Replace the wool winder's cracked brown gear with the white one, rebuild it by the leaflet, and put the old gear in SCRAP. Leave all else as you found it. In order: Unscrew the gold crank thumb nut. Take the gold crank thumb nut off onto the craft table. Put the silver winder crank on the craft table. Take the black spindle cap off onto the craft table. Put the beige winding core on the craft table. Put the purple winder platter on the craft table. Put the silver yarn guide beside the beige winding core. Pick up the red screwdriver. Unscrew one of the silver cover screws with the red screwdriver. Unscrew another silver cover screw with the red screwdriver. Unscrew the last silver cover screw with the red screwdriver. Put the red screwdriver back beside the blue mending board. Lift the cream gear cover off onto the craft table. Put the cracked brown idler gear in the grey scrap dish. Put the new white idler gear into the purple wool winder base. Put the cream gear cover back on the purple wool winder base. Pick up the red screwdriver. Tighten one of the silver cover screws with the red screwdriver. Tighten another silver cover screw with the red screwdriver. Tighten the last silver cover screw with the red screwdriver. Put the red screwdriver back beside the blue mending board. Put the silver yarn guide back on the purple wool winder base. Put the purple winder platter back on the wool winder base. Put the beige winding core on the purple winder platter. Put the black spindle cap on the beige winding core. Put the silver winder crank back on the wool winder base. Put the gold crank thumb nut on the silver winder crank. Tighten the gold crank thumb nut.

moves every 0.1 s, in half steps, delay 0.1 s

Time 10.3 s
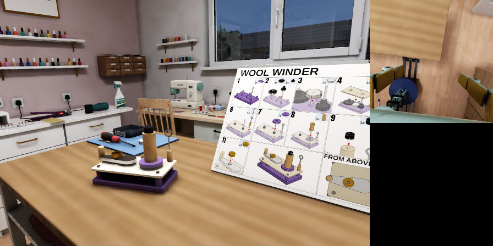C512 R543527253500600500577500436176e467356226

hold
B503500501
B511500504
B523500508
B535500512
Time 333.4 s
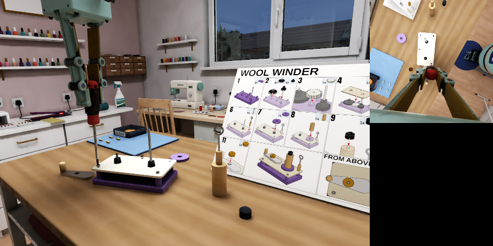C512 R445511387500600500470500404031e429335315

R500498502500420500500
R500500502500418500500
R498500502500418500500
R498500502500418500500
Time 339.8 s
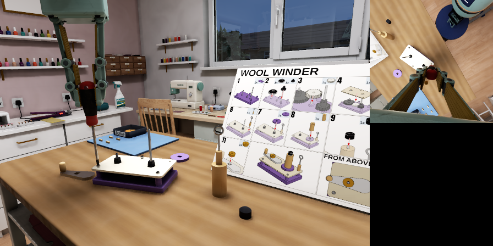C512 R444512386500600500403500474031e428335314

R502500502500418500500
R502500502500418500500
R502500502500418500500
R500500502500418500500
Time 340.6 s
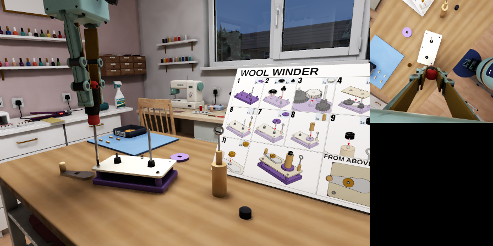C512 R445511387500600500491500400031e429335315

R498500502500418500500
R498500500500418500500
R500500502500418500500
R498498500500418500500
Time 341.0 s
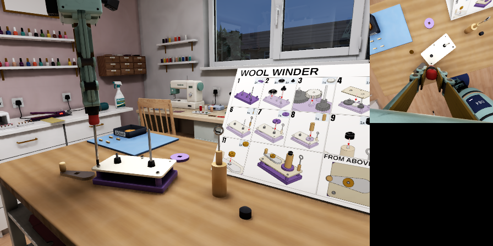C512 R444512388500600500550500413031e429335315

R498500502498418500500
R498500500500418500500
R498500500500418500500
R498498498500418500500
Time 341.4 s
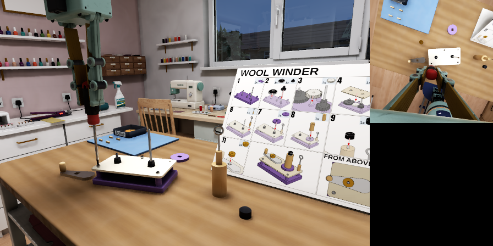C512 R444512388500600500591500458031e428335315

R498500500500418500500
R498500500500418500500
R498500500500418500500
R498500500500418500500
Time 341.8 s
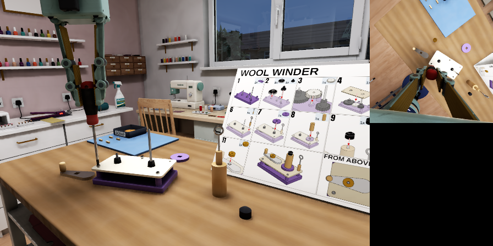C512 R444512388500600500598500517031e428335315

R498500498500418500500
R498500498500418500500
R500498498500418500500
R500500498500418500500
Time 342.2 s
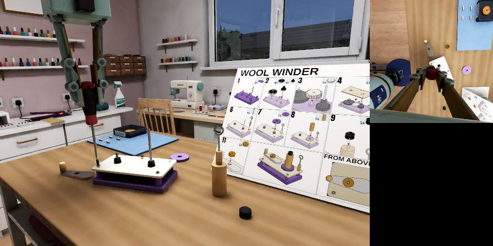C512 R443512387500600500571500571031e428335315

R500500498500418500500
R500500498500418500500
R500502498500438500500
R500506498500472500500
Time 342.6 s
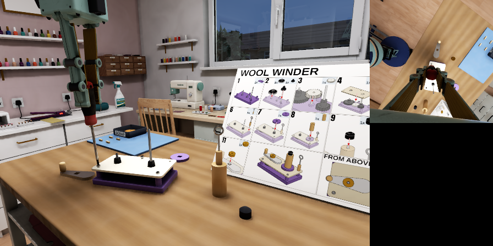C512 R443512387500600500517500599031e428335315

R500506500500516500500
R500504500498554500500
R500504502498576500500
R500504502500584500500
